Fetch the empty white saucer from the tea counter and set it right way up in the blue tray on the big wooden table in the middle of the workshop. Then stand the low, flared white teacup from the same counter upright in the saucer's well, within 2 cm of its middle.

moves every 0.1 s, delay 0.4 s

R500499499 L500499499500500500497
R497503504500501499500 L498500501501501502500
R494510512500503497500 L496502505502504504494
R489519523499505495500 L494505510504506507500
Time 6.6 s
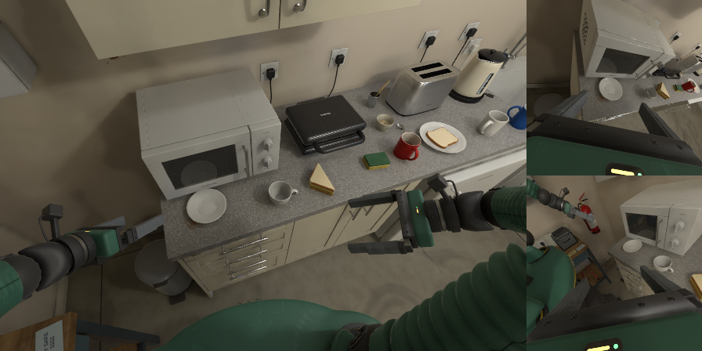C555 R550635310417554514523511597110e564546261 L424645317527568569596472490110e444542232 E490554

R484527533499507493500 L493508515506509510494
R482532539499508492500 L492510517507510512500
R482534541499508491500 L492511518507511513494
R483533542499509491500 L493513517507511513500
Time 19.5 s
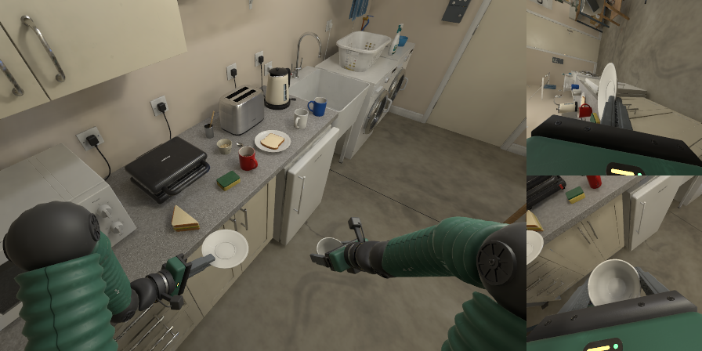C546 R548681343476583551591500542086e563556270 L460685339558549564467587463003e431574291 E500545

B509489427
B509488424
B510488422
B510487420
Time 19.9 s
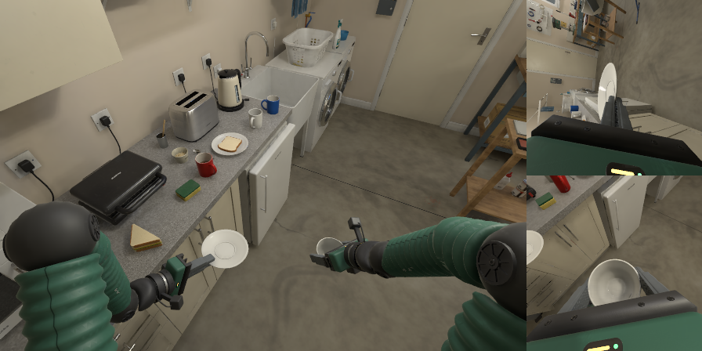C546 R548681343476583551591500542086e563556270 L460685339558549564467587463003e432574291 E500545

B510487419
B511487418
B511488418
B510488419
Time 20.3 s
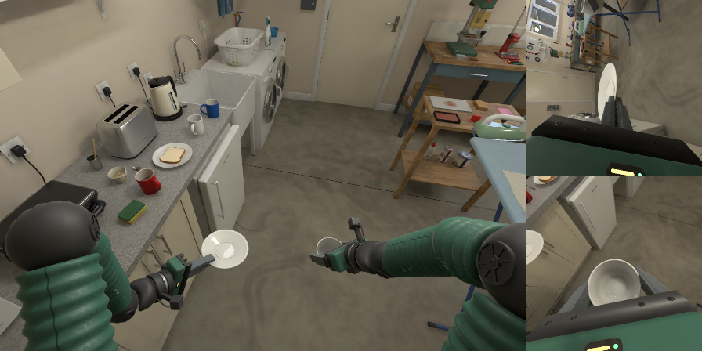C546 R548681343476583551591500542086e563556270 L460685339558549564467587463003e432574291 E500545

B510487420
B510487422
B510488424
B509489427
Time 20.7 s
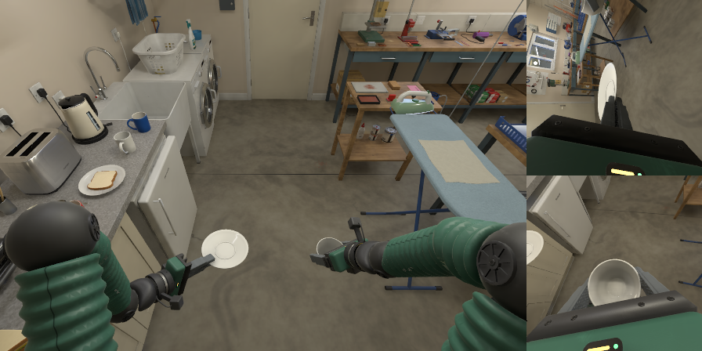C546 R548681343476583550591500542086e563556270 L460685339558550564467587463003e431574291 E500545

B509489431
B508490435
B508491439
B507492444
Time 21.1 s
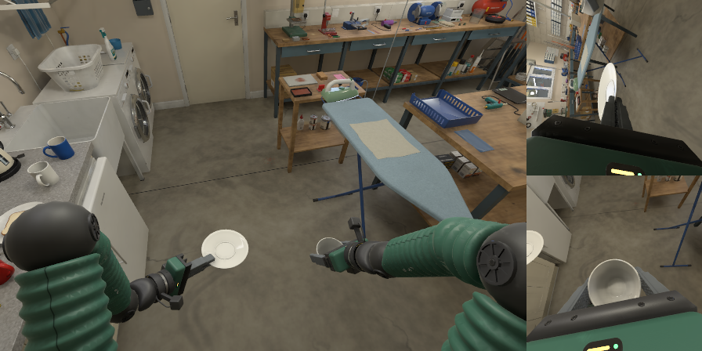C546 R548681343476583551591500542086e563556270 L460685339558550564467587463003e431574291 E500545

B506492449
B506493455
B505494461
B504495468
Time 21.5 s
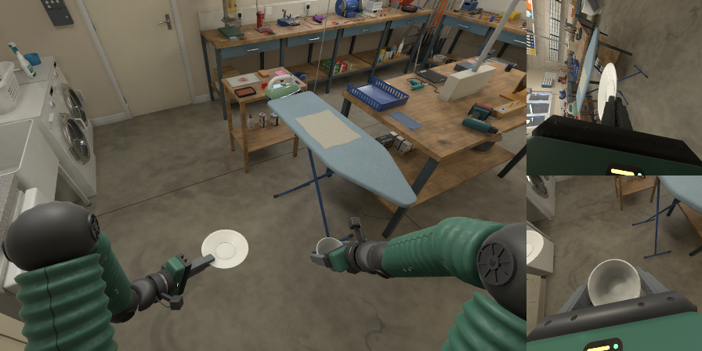C546 R548681343476583551591500542086e562556270 L460685339558550564467587463003e431574291 E500545

B504496475
R499498498 B503497481
B501498488
hold
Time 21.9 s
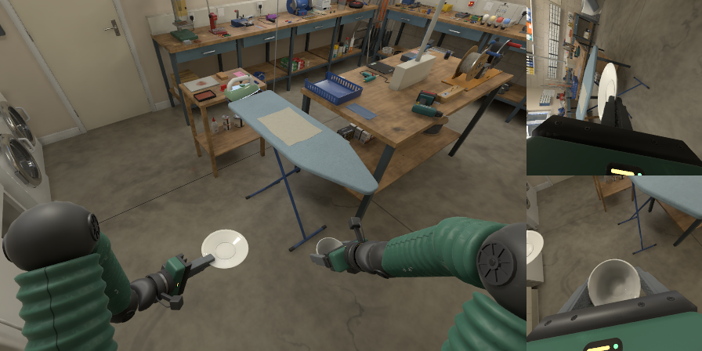C546 R548681343476583551591500542086e562556270 L460685339558550564467587463003e431574291 E500545

hold
hold
hold
hold
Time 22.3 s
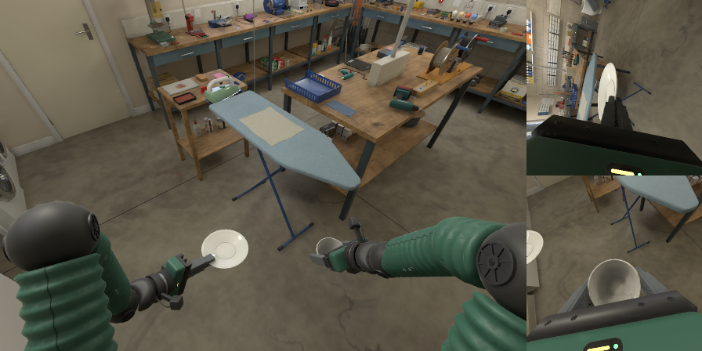C546 R548681343476583550591500542086e562556270 L460685339558550564467587463003e431574290 E500545

hold
hold
hold
B502498500
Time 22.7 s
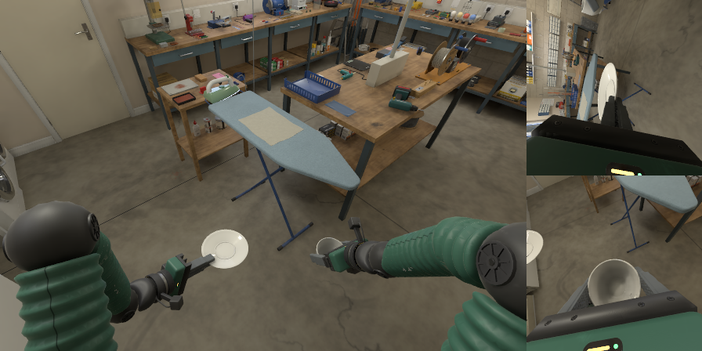C546 R548681343476583551591500542086e563556270 L460685339558549564467587463003e431574291 E500545

B505496500
B508493500
B510491499
B513489499
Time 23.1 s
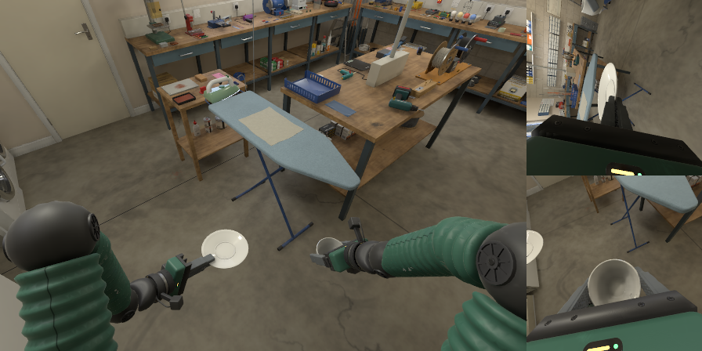C546 R548681343476583551591500542086e563556270 L460685339558549564467587463003e431574291 E500545

B515487500
B518484500
B520482499
B522480499
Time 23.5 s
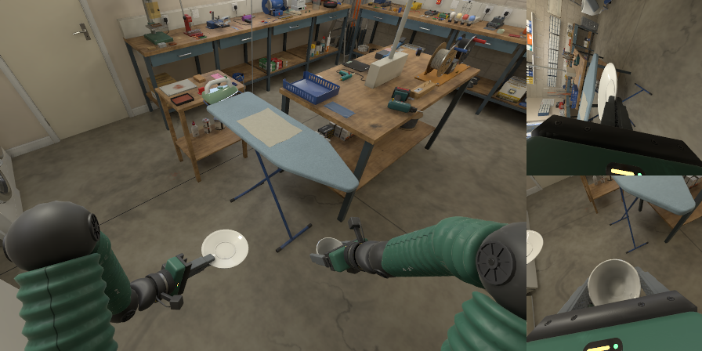C546 R549681343476583551591500542086e563556270 L460685339558549564467587463003e432574290 E500545

B525478499
B528476499
B530475499
B531473499
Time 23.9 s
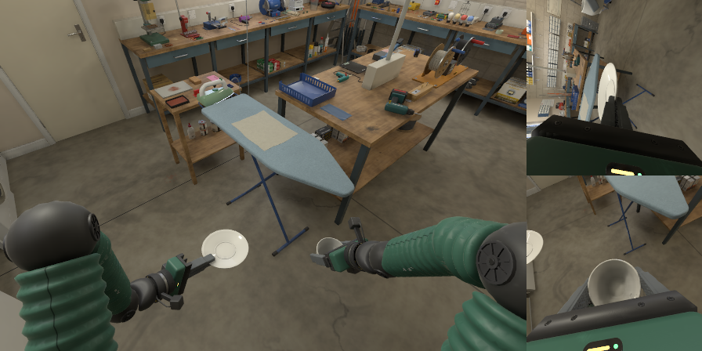C546 R549681343476583551591500542086e562556270 L460685340558549564467587463003e431574290 E500545

B534470499
B536468499
B538467498
B540465498
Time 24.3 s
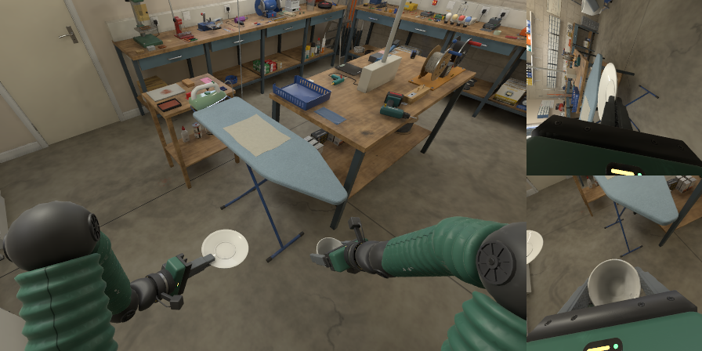C546 R548681343476583551591500542086e562556269 L460685339558549564467587463003e430574289 E500545

B542463499
B543462499
B545461498
B546459498
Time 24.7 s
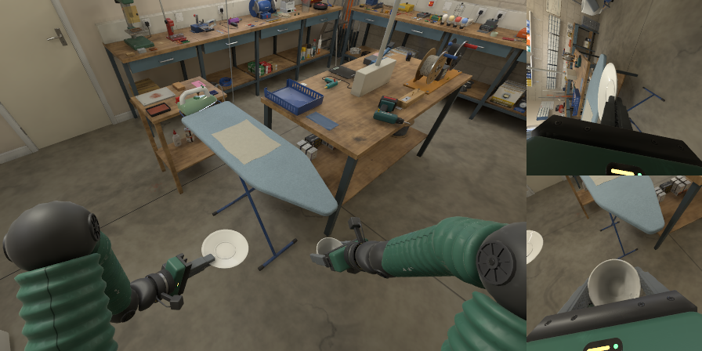C546 R548681343476583551591500542086e561556269 L460685340558549564467587463003e430574289 E500545

B548458498
B549457498
B550456498
B551454498
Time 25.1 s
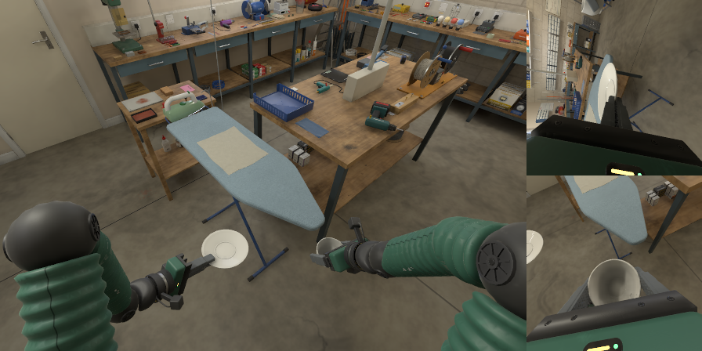C546 R548681343476583551591500542086e561556268 L460685339558549564467587463003e430574289 E500545

B553454498
B554453498
B554453498
B554452498
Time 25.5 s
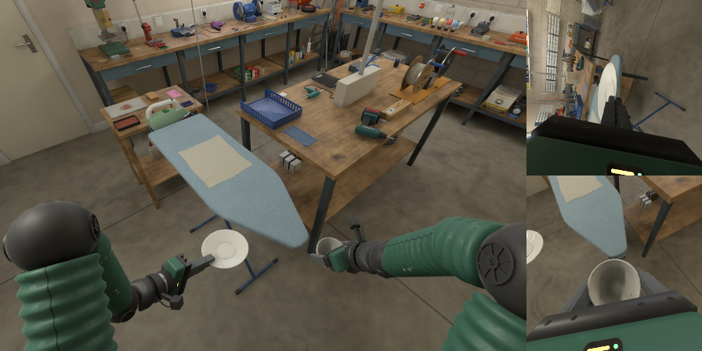C546 R548681343476583550591500542086e561556268 L460685339558549564467587463003e429574288 E500545

B555452498
B556451498
B556451498
B556451498
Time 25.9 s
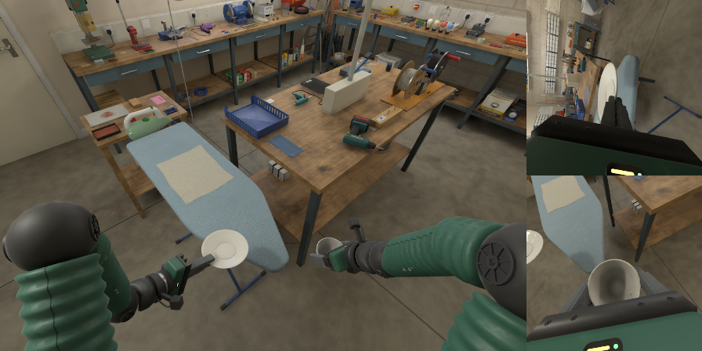C546 R548681343476583550591500542086e560556267 L460685339558549564467587463003e429574288 E500545

B556451498
B556451498
B556451498
B555451498
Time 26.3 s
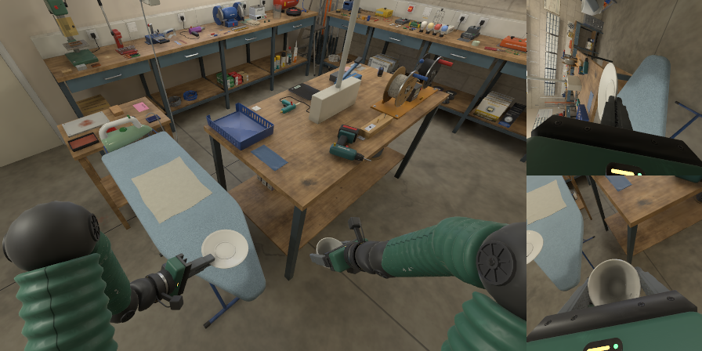C546 R548681343476583550591500542086e560556267 L460685339558549564467587463003e429574288 E500545

B554452498
B554453498
B554453498
B553454498
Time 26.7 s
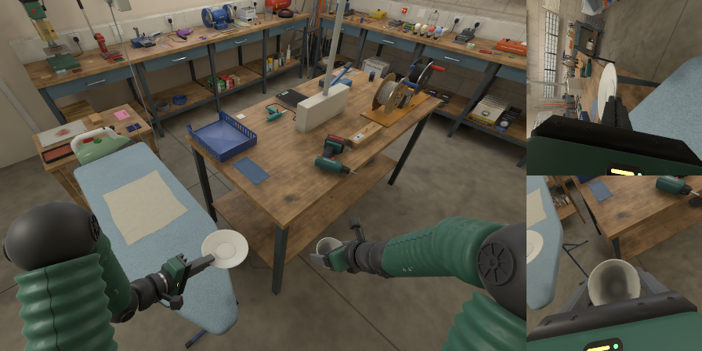C546 R548681343476583550591500542086e560556267 L460685339558549564467587463003e429574288 E500545

B552455498
B551455498
B549456499
B548458499
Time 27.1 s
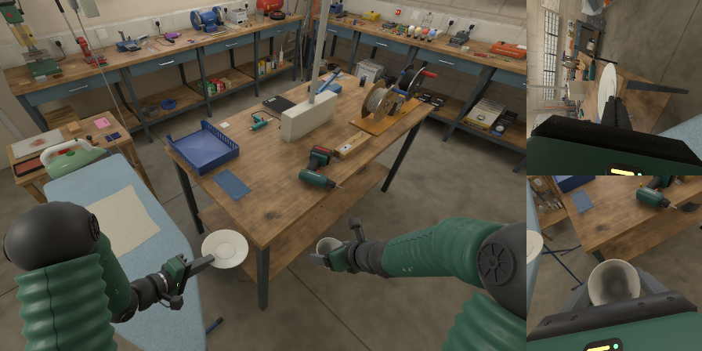C546 R548681343476583550591500542086e560556267 L460685339558549564467587463003e429574288 E500545

B547459498
B545460498
B543462498
B542463499
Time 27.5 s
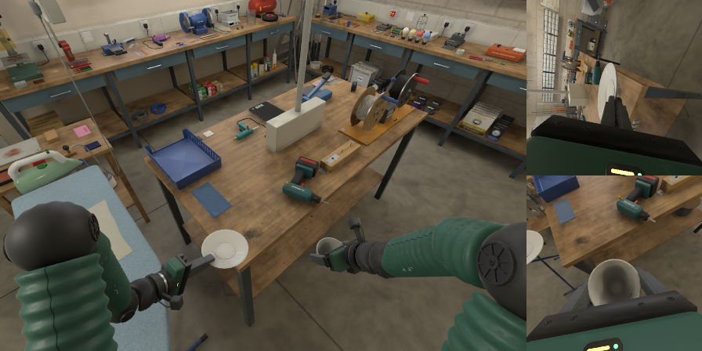C546 R548681343476583550591500542086e560556267 L460685339558550564467587463003e429574288 E500545

B541465499
B538467498
B536468498
B534469499
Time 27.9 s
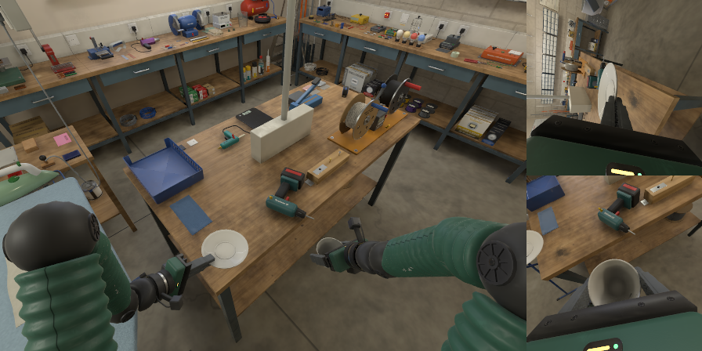C546 R548681343476583550591500542086e560556268 L460685339558550564467587463003e429574288 E500545

B533472499
B530474499
B528476499
B525477499
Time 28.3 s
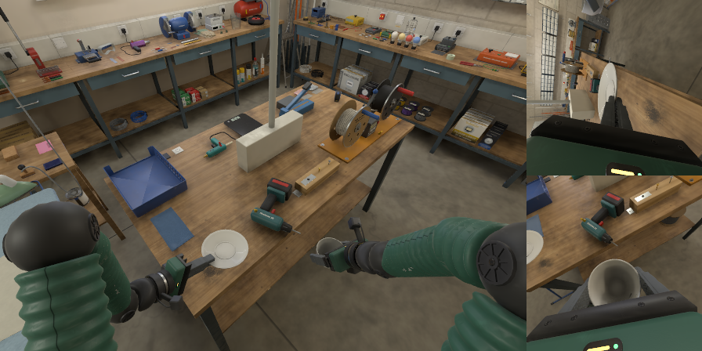C546 R548681343476583550591500542086e561556268 L460685339558550564467587463003e429574289 E500545

B523480499
B521482499
B518484499
B516486500
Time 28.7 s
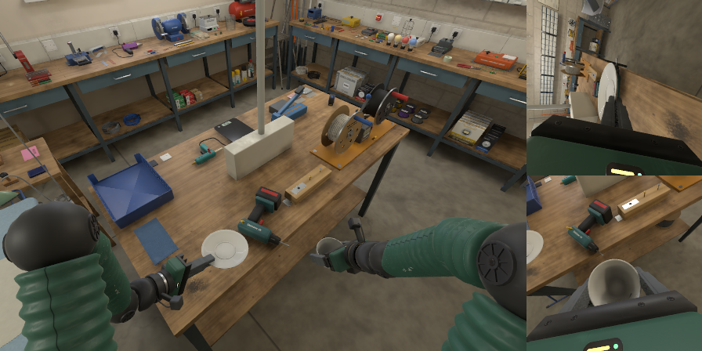C546 R548681343476583550591500542086e561556268 L460685339558550564467587463003e429574289 E500545

B513489500
B511491500
B508493500
B505495500
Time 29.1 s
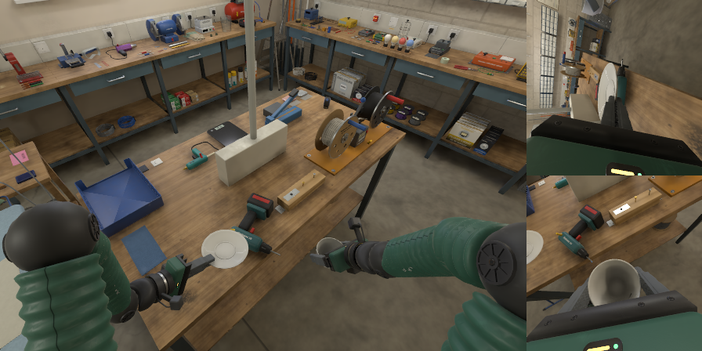C546 R548681343476583550591500542086e561556269 L460685339558550564467587463003e430574289 E500545

B503497499
hold
hold
hold
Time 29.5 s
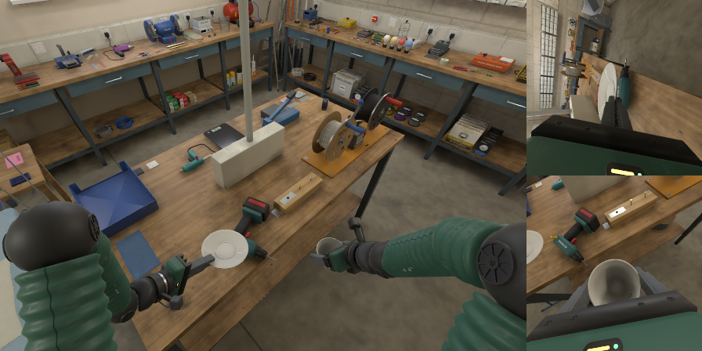C546 R548681343476583550591500542086e562556270 L460685339558550564467587463003e430574290 E500545

B503500499
B513501496
B527503491
B540504487
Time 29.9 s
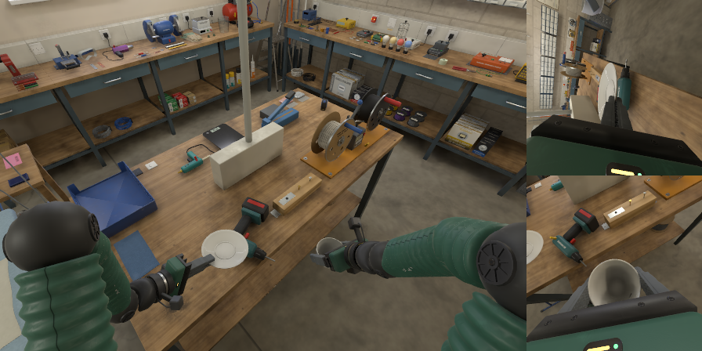C546 R548681343476583551591500542086e562556270 L460685339558550564467587463003e431574291 E500545

B550504484
B556504481
B559504480
B557505481
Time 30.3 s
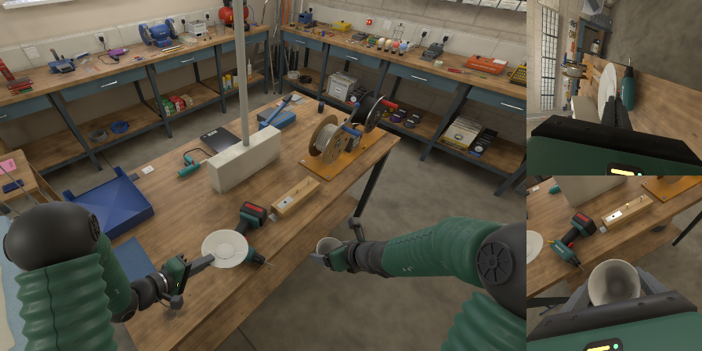C545 R548680345476583551591500542086e562556272 L460684341558549565467587464003e431574292 E500545

B551504483
B542503486
B531503490
B517502494
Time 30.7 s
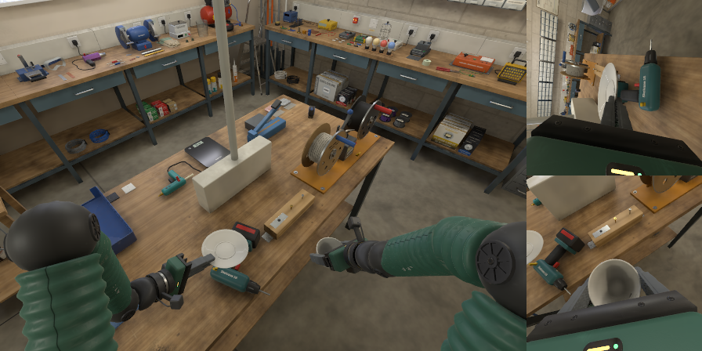C546 R548681343476583550591500542086e563556267 L460685339558550564467587463003e431574287 E500545

hold
hold
hold
hold
